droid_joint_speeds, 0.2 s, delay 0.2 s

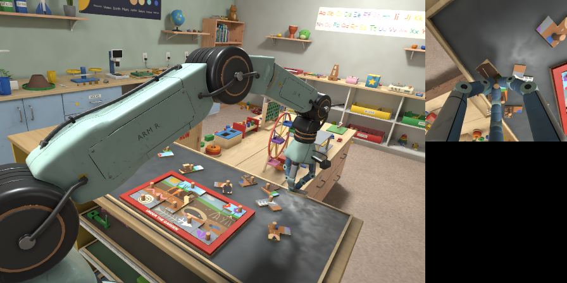R joints 103 60 53 9 68 -140, -175 -662 82, 0 -1 -100, 83 55 -1, 7, tips 0 -11 146, 11 6 145, -9 5 146. Torso joints 258. Base. Camera -388 97 511, 53 -76 -39, -80 -60 8

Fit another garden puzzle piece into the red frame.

[-0.17, -0.56, 1.05, 0.05, -0.48, 1.81, 1.00, 0.000, 0.011, -0.007, -0.015, -0.005, -0.010, 0.015, -0.005, -0.015, 0.000, 0.000, 0.000, 0.00]
